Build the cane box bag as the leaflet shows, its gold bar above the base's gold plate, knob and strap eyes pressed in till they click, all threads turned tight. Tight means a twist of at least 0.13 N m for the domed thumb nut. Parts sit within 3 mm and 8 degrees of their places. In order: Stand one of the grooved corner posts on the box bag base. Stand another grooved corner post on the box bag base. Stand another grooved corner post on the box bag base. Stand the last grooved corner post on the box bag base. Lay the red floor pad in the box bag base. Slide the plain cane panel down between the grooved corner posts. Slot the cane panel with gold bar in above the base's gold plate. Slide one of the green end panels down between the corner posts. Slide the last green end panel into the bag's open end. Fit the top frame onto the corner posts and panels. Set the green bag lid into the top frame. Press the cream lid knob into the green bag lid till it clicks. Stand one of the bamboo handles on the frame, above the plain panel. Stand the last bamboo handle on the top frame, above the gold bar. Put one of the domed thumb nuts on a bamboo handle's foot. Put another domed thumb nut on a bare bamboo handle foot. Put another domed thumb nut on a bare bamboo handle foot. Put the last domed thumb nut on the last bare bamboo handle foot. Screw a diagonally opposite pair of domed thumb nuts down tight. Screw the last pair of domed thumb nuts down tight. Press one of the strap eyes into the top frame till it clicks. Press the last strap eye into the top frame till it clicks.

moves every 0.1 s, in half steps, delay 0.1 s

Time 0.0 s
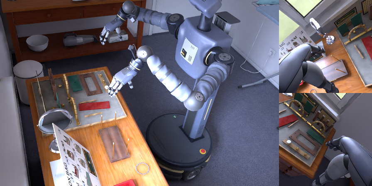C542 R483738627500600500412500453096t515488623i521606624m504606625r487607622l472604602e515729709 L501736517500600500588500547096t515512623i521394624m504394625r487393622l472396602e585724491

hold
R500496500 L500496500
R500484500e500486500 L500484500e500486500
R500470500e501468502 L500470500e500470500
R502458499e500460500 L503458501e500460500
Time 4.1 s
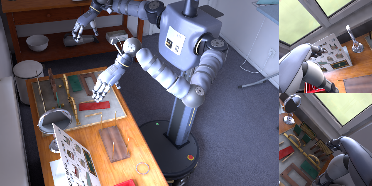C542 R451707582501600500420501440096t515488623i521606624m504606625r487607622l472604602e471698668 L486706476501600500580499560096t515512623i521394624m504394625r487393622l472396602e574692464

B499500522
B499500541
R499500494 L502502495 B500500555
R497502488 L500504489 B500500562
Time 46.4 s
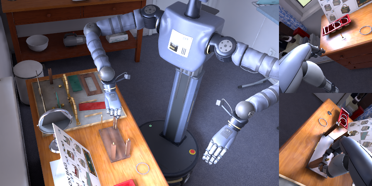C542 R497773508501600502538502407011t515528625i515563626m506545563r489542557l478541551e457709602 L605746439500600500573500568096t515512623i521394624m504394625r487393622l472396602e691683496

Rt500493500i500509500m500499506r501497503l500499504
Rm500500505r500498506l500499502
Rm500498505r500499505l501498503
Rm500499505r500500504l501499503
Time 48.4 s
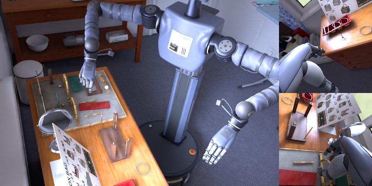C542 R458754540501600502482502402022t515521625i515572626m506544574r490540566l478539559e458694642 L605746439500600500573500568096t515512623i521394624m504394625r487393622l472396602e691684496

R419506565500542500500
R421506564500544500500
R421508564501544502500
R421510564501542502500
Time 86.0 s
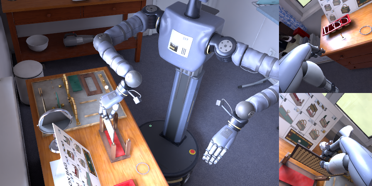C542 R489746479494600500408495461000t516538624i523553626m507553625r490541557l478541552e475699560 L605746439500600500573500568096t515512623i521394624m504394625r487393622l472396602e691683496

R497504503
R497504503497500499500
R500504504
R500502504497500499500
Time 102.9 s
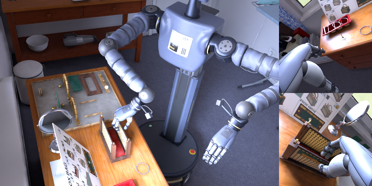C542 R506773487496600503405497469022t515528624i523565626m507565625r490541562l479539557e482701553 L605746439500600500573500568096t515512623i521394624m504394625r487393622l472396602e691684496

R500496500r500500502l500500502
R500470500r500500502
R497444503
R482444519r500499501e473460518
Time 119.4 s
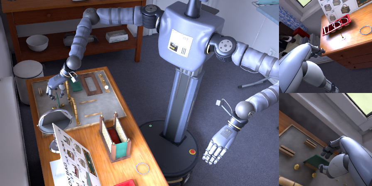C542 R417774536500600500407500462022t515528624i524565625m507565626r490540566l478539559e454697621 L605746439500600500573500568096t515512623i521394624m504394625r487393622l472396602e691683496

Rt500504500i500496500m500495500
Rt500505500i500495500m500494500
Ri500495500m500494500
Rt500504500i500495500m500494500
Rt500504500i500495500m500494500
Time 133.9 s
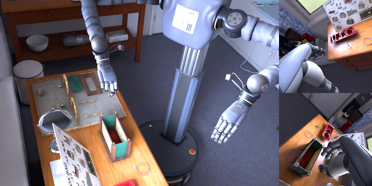C542 R489729505499600495546496411022t515529625i523565626m506565625r490540566l478539559e455661602 L605712439500600500573500568096t515512623i521394624m504394625r487393622l472396602e691649496

B500500472
R496500502 L496498500 B500500455
B500500445
L493498503 B500500443
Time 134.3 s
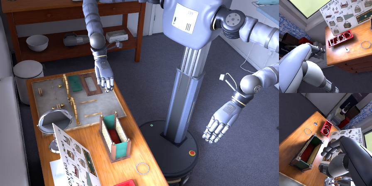C542 R481729515498600495538496407022t515529625i523565626m506565625r490540566l478539559e456661618 L590712438500600500579500561096t515512623i521394624m504394625r487393622l472396602e678649484

B500500451
L503500501 B500500467
B500500486
R507498495 L509500496
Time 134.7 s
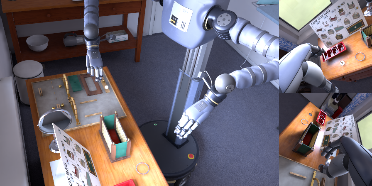C542 R471729531498600495525496403022t515529625i523565626m506565625r490540566l478539559e460661632 L569711440500600500587500550096t515512623i521394624m504394625r488393622l472396602e666649476

hold
hold
hold
hold
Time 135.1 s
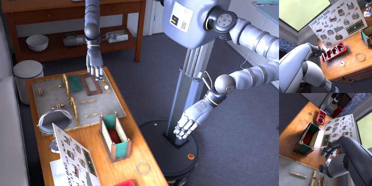C542 R472729530498600495526496403022t515529625i523565626m506565625r490540566l478539559e460661632 L570712440500600500587500550096t515512623i521394624m504394625r487393622l472396602e666649476

hold
hold
hold
R492508521500504500500t500497500i500503500m500503500
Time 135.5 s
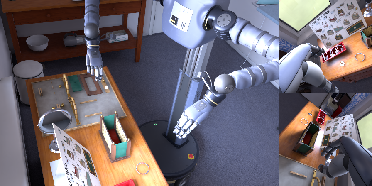C542 R472729530498600495526496403022t515529625i523565626m506565625r490540566l478539559e459661631 L570711440500600500586500550096t515512623i521394624m504394625r487393622l472396602e666649476

R481520547500510500500
R473538568499524498500
R469556576499536498500m500501500
R469564576499546498500
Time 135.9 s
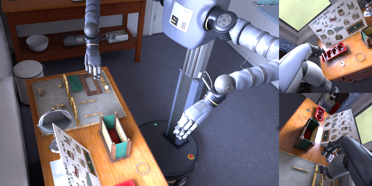C542 R467735540498600495513496401027t514526625i523568626m506568625r490540566l478539559e462664644 L570711440500600500586500550096t515512623i521394624m504394625r487393622l472396602e666649476

R471566574501550497500
R472568573501554497500
R471570574502558499500
R470570572500560500500
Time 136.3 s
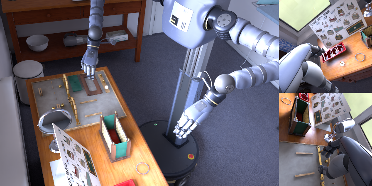C542 R461750557499600497474496403028t515526624i523568626m506568625r490540566l478539559e467672657 L570711440500600500586500550096t515512623i521394624m504394625r487393622l472396602e666649476

R470570572500560500500
R470570572501560497500
R471570569501558497500
R470574567502556499500e517530510
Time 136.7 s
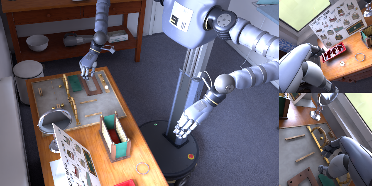C542 R455765573499600498435498424028t515526624i523568626m506568625r490540566l478539559e474680664 L570711440500600500586500550096t515512623i521394624m504394625r487393622l472396602e666649476

R472574566502552499500
R473574564502546499500
R475574563502540499500
R482564549502528499500
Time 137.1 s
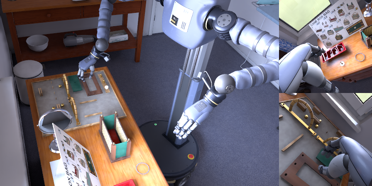C542 R449782587500600499412499453028t515526624i523568626m506568625r490540566l478539559e477687664 L570711440500600500586500550096t515512623i521394624m504394625r487393622l472396602e666649476

R487550532502514499500
R493528514
R500510504
R500500500
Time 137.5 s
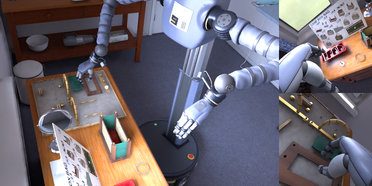C542 R446791593500600500408500462028t515526624i523568626m506568625r490540566l478539559e478690664 L570711440500600500586500550096t515512623i521394624m504394625r487393622l472396602e666649476

hold
hold
hold
R499512498
R499524498
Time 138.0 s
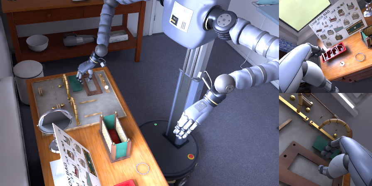C542 R446791593500600500408500462028t515526624i523568626m506568625r490540566l478539559e479691663 L570711440500600500586500550096t515512623i521394624m504394625r488393622l472396602e666649476

R500528500
R501522502
R503512501
hold
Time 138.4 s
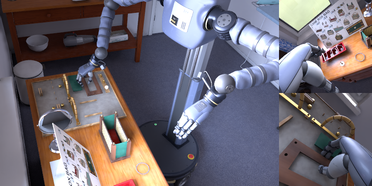C542 R446796593500600500408500462027t515526624i523568626m506567625r490540566l478539559e480694662 L570711440500600500586500550096t515512623i521394624m504394625r487393622l472396602e666649476

Rm500502501
R500502500m500502501
Rm500502501
Rt501506500i500494500m500496500
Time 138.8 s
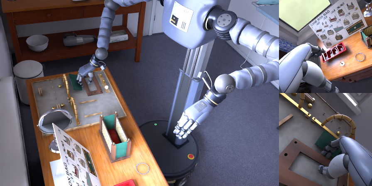C542 R446796593500600500408500462027t515526624i523568626m506568625r490540566l478539559e480694662 L570711440500600500586500550096t515512623i521394624m504394625r487393622l472396602e666649476

Rm500495500
Ri500493500m500495500
Rt500501500i500498500m500499500
Rt500506499i500496499m500498499r500500499
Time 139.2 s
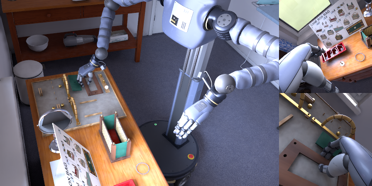C542 R446796593500600500408500462020t515529625i524564626m506564626r490540566l478539559e480694662 L570711440500600500586500550096t515512623i521394624m504394625r488393622l472396602e666649476

Rt501509497i499496498m500497498r500500497l501501498
hold
Rt501509497i499494498m500496499r500500497l501500497
Rr500500497l500500498
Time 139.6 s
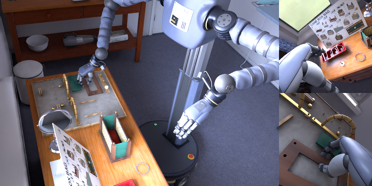C542 R446796593500600500408500462018t515531624i523564625m506563625r490541563l479539558e480694662 L570711440500600500586500550096t515512623i521394624m504394625r487393622l472396602e666649476

Rt500508499l500500498
hold
R501502502r500501498l500501499
R501498502
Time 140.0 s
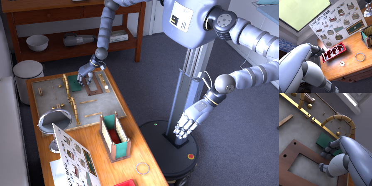C542 R446796593500600500408500462015t515532624i523561625m507562625r490540561l479539555e479693662 L570711440500600500586500550096t515512623i521394624m504394625r487393622l472396602e666649476

R500496500
R498490501t501504499i500497500m500497499l501500499
R498482501t501506498r500501499l501501499
R500478500t501507498m500496499r500501498l500501498e493484505
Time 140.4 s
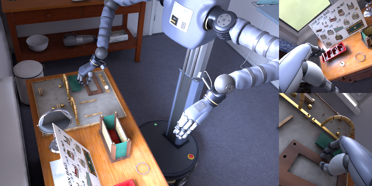C542 R446794593500600500408500462007t515537623i523558625m507560624r490541560l479540554e479692663 L570711440500600500586500550096t515512623i521394624m504394625r487393622l472396602e666649476

R502484499t500505498i500497499m500496499r500501498e493486503
Rt500504499i500497499r500501498l500500498
Rt499496503i501499501m500498502r500498508l501498507
R498500501t499496503m500499502
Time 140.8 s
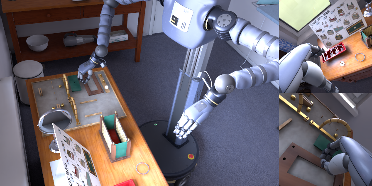C542 R446792593500600500408500462000t516543622i523555624m506556623r490542558l478541552e478690663 L570711440500600500586500550096t515512623i521394624m504394625r487393622l472396602e666649476

Rt500498502i500498501m500497501
Rt500491500i500508500m500507500
R502500499t501486500i500516500m500517500
Rt500479501i500521501m500520500
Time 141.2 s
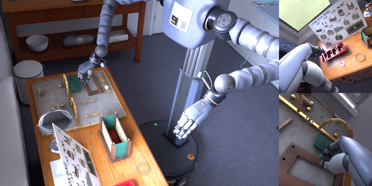C542 R446792593500600500408500462009t515535624i524559625m507559625r490540566l479539560e478690663 L570711440500600500586500550096t515512623i521394624m504394625r487393622l472396602e666649476

Rt500475500i499521500m500525500
Rt500473500i500526500m500526500
Rt500475500i500525500m500522501
Rt500482499i500518499m500519500
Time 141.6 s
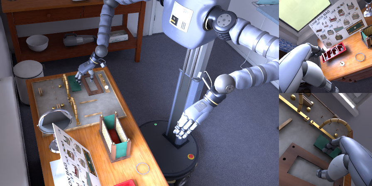C542 R446792593500600500408500462072t515504625i524590626m507591626r490540566l479539560e478690663 L570711440500600500586500550096t515512623i521394624m504394625r487393622l472396602e666649476

hold
Rt500494498i500504498
Rt500498500i500504499m500500499
R509500507
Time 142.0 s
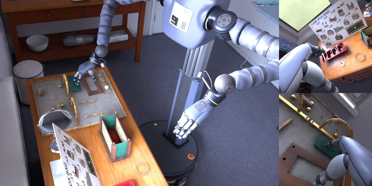C542 R446792593500600500408500462096t515490623i523600626m507605626r490540566l479539560e478690663 L570711440500600500586500550096t515512623i521394624m504394625r487393622l472396602e666649476

R524500516500498500500
R531504522500496500500
R531510522498496501500
R521520513
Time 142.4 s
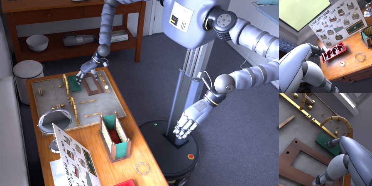C542 R451792596500600500408500460096t515490624i523604625m507604625r490540566l479539560e480690667 L570711440500600500586500550096t515512623i521394624m504394625r487393622l472396602e666649476

R509528505500498500500
R502522499
R500510500
hold
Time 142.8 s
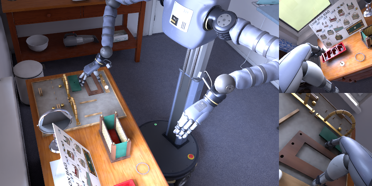C542 R453797598500600500409500459096t515490624i523604625m506604625r490540566l479539560e481692666 L570711440500600500586500550096t515512623i521394624m504394625r487393622l472396602e666649476

Rm500501501
Rt500503501i500499501m500497501
Rt500507501i500495501m500494501
Ri500495500m500495500
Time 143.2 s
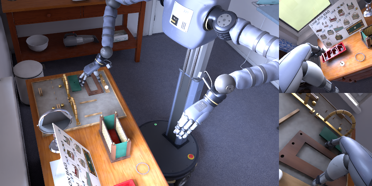C542 R453797598499600500409499459096t515491624i523602625m507604625r490540566l479539560e481693666 L570711440500600500586500550096t515512623i521394624m504394625r487393622l472396602e666649476

Rt500499500i500495500m500495500
Rt500498500i500501500m500494500
Rm500494500
Rm500494500
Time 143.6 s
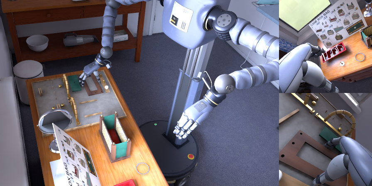C542 R453797598499600500409499459094t515491624i524600625m507600625r490540566l479539560e481693666 L570711440500600500586500550096t515512623i521394624m504394625r487393622l472396602e666649476

Rm500499501
Rt500505501i500497501m500497501
Rt500509502i500495501m500495501r500500497l500500498
Rt500511502i500495501m500494500
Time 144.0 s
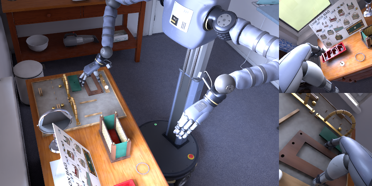C542 R453797598499600500409499459091t515493625i524599626m507599625r490540565l479539559e481693666 L570711440500600500586500550096t515512623i521394624m504394625r487393622l472396602e666649476

Rm500493500r500500497l501500497
Ri500496501r500500497
Rl501501497
Rr500500497
hold
R498500501r500501497l500500498
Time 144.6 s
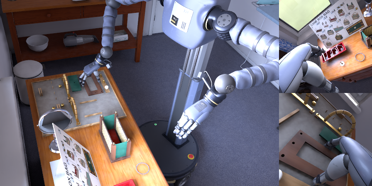C542 R453797598499600500409499459090t515494625i524599626m507598625r490540560l479540554e481693666 L570711440500600500586500550096t515512623i521394624m504394625r487393622l472396602e666649476

R498496501
R500490500r500501498l500500498
R500484500
R500480500t500505501i500497500m500497501r499501499l500501499
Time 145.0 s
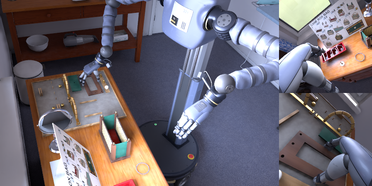C542 R453795598500600500409500459079t515500626i524596627m507593625r490541557l479540552e481691667 L570711440500600500586500550096t515512623i521394624m504394625r487393622l472396602e666649476

R499478498t500503500m500499500r499501500l500501500
R500484500t500503500i500498499m500498500
Rt500497498i500501499m500495500r500498509l500498508
Rt500496498i500499499m500495500
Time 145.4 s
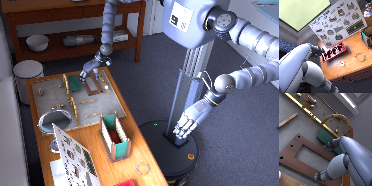C542 R453791598500600500409500459073t515503626i524593626m506590625r490541560l478540554e480689668 L570711440500600500586500550096t515512623i521394624m504394625r487393622l472396602e666649476

Rt500498498i500498499m500495500
R500500500t500503500i500496500m500495500
Rt500506500i500495500m500495500
Rt500506500i500495500m500495500
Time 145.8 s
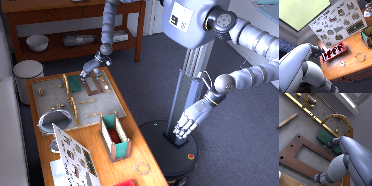C542 R453791598500600500409500459068t515504624i524590625m506583625r490540566l478539560e480689668 L570711440500600500586500550096t515512623i521394624m504394625r487393622l472396602e666649476

Rt500505500i500495500m500495500
Rt500505500i500495500m500495500
Rt500505500i500495500m500495500
Rt499505500i500495500m500495500
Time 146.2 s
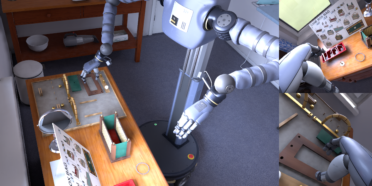C542 R453791598500600500409500459055t516510624i523583625m506577625r490540566l478539560e480689668 L570711440500600500586500550096t515512623i521394624m504394625r488393622l472396602e666649476

Rt499505500i500495500m500495500
Rt500505500i500495500m500495500
Rt500504500i500495500m500495500
Rt500504500i500495500m500495500
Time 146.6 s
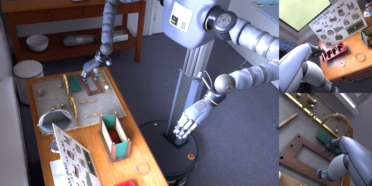C542 R453791598500600500409500459043t515516624i523577625m506570625r490540566l478539560e480689668 L570711440500600500586500550096t515512623i521394624m504394625r487393622l472396602e666649476

Rt500504500i500495500m500495500
Rt500504500i500495500m500495500
Rt500505500i500495500m500495500
Rt500505500i500495500m500495500
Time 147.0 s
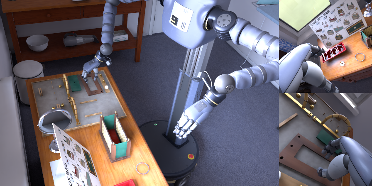C542 R453791598500600500409500459031t515521624i523570625m506564625r490540566l478539560e480689668 L570711440500600500586500550096t515512623i521394624m504394625r487393622l472396602e666649476

Rt500505500i500495500m500495500
Rt500505500i500495500m500495500
Rt500505500i500495500m500495500
Rt500505500i500495500m500495500
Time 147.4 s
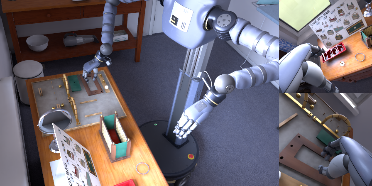C542 R453791598500600500409500459019t515527624i523564626m506557626r490540566l478539560e480689668 L570711440500600500586500550096t515512623i521394624m504394625r488393622l472396602e666649476

Rt500505500i500495500m500495500
Rt500505500i500495500m500495500
Rt500505500i500494500
Rt500504500
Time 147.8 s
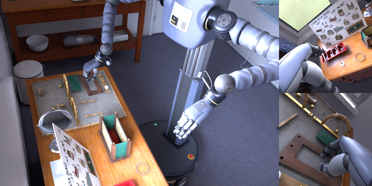C542 R453791598500600500409500459006t515533624i524557626m506551626r490540566l478539560e480689668 L570711440500600500586500550096t515512623i521394624m504394625r487393622l472396602e666649476

Rt500498501i501505502m499497497
Rt499482503i500523504m499489484
Rt500465501i497537501m499488466
Rt500461498i494537497m501496458
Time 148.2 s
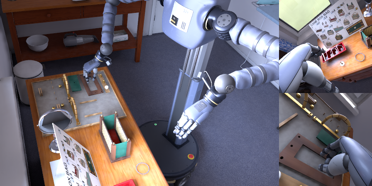C542 R453791598500600500409500459028t515516627i524580630m505539606r490540566l478539560e480689668 L570711440500600500586500550096t515512623i521394624m504394625r487393622l472396602e666649476

Rt501473496i495522496m501504469
Rt500485496i494516495
Rt500494498i496508497
Rm500501499
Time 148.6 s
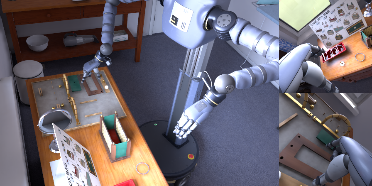C542 R453791598500600500409500459069t515488623i516602625m506543575r490540566l478539560e480689668 L570711440500600500586500550096t515512623i521394624m504394625r487393622l472396602e666649476

hold
Rt500506502i500497501
R495500498t500516502i500489501
R491502493t500516498i500488500
R488504492t500512496i500490496
